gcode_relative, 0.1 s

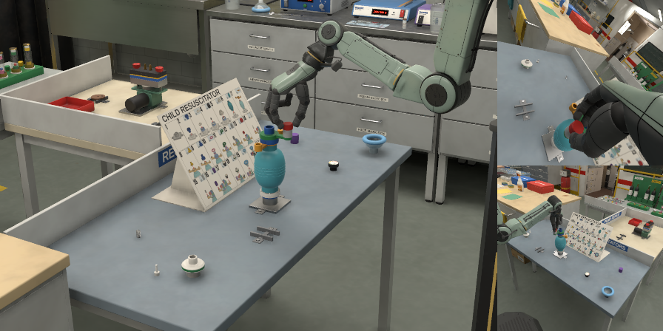R 514 162 265, 0 0 -100, 59 81 0, 23, tips 20 36 148, 30 79 149, 8 77 149, -13 49 79. Base. Camera -903 1617 994, 68 -62 -39, -68 -73 -2

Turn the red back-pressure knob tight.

G91 G1 X0.0 Y0.0 Z0.0 A0.0 B0.0 C0.0 S22.3
M100 (thumb) 0.8 7.2 -1.8
M100 (index) -0.8 -3.1 -0.7
M100 (middle) 0.4 -4.2 -1.4
M100 (ring) 0.4 0.0 -1.5
